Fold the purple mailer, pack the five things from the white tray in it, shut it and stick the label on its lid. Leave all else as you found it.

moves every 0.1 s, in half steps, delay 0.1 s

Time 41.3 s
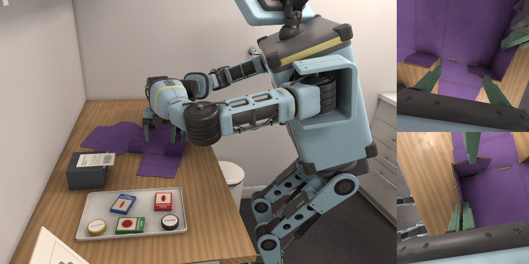C527 R490644515496591458400500509003e530605604 L468636496501600500600499492088e505583429

hold
hold
R500510500 L501480496
R500518500 L495454495500500502505
R500520500 L459454501
L420480506500502502509e486474544
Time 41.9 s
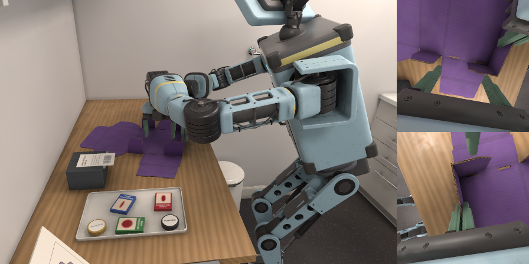C527 R490644515495591458400499509002e530605604 L467629495500600500600500492088e505581429

L401500511e484478566
L407512510500500500510e489486571
L438536505
L467556502500500502500
L488570500
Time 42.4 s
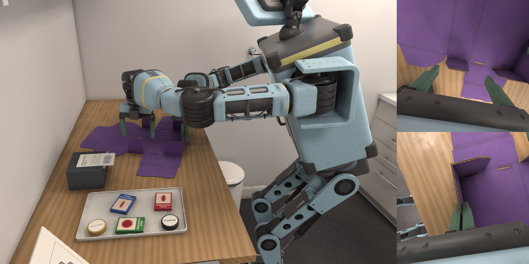C527 R490644515496591458400499509002e530605604 L447633497501600500600499492098e502577444

L500566500
L513536498
L525502496
L531478495
L537470497
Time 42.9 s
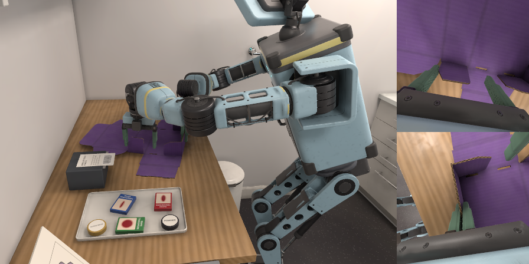C527 R490644515496591458400499509002e530605604 L449642497499600500600501492099e503583443

L545470498
R496520501 L551476497
L556486496e504494466
L558496494
L558506494
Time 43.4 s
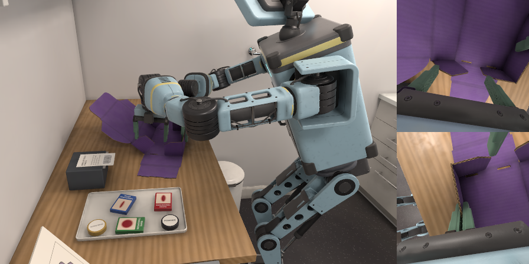C527 R491644515496591458400500508002e530605604 L461634496497600500600503492099e504581433

L556516494
L543524496
L529528497
L514526499
hold
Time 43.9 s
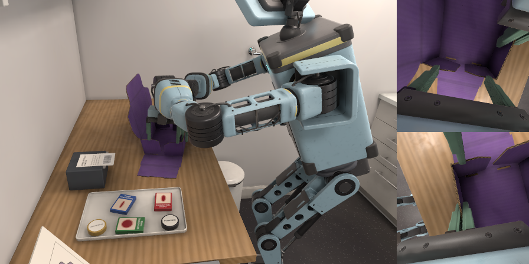C527 R491644515496591458400499508002e530605604 L471635495496600500600504492098e506583426

L500522498
hold
L500522498499500492495
L502526498
R496518501 L505528497499500494492
R498512502e500496502 L503530496
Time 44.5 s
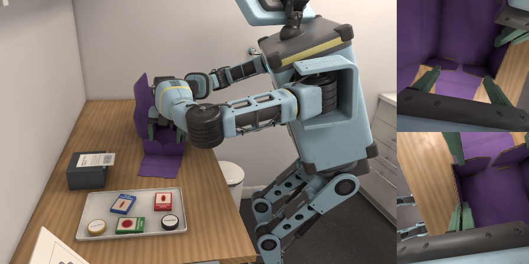C527 R491644515496591458400500508002e530605604 L472635495498600501600502492092e506583426

R500504500502502500522 L503530496
R502502500
hold
R498500502500500500500
R495496503
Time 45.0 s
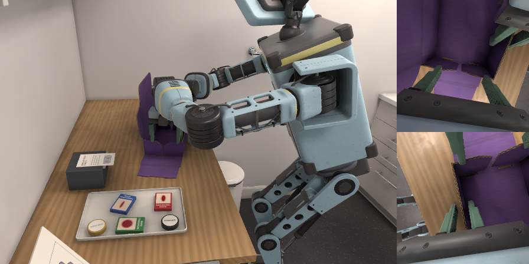C527 R491644515496591458400500509024e530604604 L473635495500600501600500491087e506584426

R496470513
R499442526500500500504
R499424540502504498500
R498426555503512494495
R494446576508528489500
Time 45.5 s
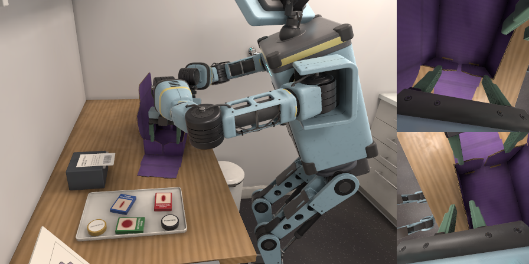C527 R491631522496591459401500511028e529599609 L473635495500600501600500491087e506584426

R491476596513544484495
R489492606518552481500
R489496606518554481495
R490496604518556481500e524474547
R490498604516556480496e525472543
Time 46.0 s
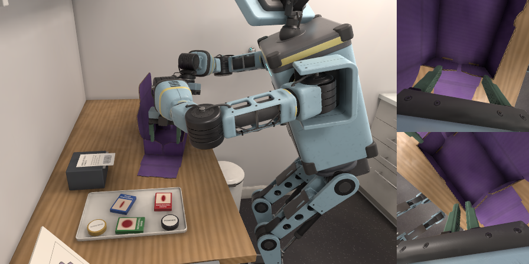C527 R490625548495596473416510553013e535593622 L473635495500600501600500491087e506584426

R487502593515552484500
R486504581512548488500 L500530498
R485510571512544490500
R485512562510542492500
R484514554509540494500
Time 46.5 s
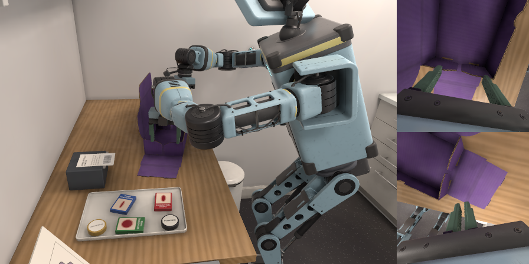C527 R487626571498599486450511586008e541588631 L473635495500600501600500491087e506584426

R485512550509538496503
R485512548509536497503
R484514546507536497489
R483516548507536495500
R485516548509536496500
